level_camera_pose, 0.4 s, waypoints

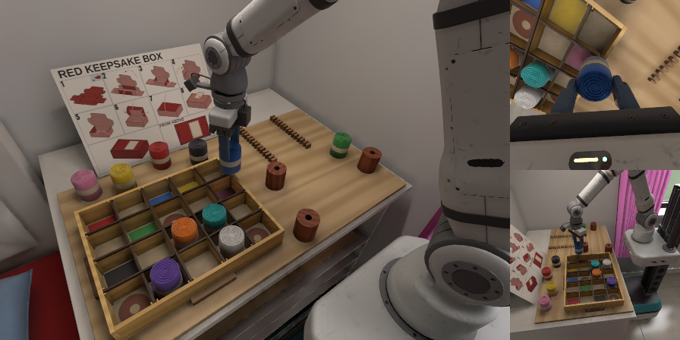R -38 422 528, 1 100 0, 30 0 95, 52. Base. Camera 593, 3 68 73, 100 -5 0
R490605382501600500530500595052 B500500500

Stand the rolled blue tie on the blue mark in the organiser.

R452610369500600500530500595042
